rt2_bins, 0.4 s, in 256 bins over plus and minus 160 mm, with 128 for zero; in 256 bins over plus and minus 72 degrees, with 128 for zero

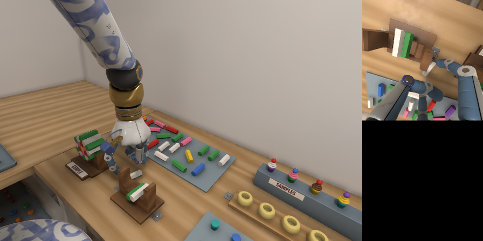R 407 44 872, -3 -9 -100, 36 93 -9, 58, tips 0 28 102, 35 20 146, -36 21 146. Base. Camera 81 -240 1252, 79 39 -48, 47 -88 7

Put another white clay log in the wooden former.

0 129 127 117 128 128 128 151 128 128 128 128 128 128 128 128 128 128 128 128
